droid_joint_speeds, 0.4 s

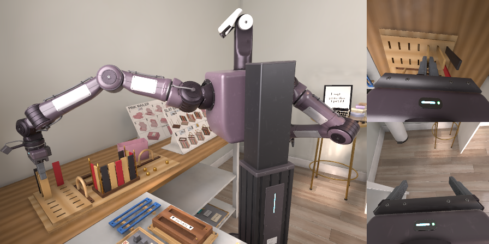R joints -49 31 12 126 24 -60 51, 322 -477 -5, 40 -55 -73, -81 -59 0, 110. L joints 145 65 112 49 30 59 63, 192 821 130, 0 0 -100, 88 47 0, 5. Torso joints 663. Base. Camera -721 499 542, 92 -28 -27, -31 -95 -6

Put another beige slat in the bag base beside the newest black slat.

[0.00, 0.00, 0.00, 0.00, -0.01, 0.00, 0.00, 0.00, 0.26, -0.18, -0.22, 0.10, 0.06, 0.12, 0.03, 1.00, 0.000, 0.000, 0.000, 0.000]
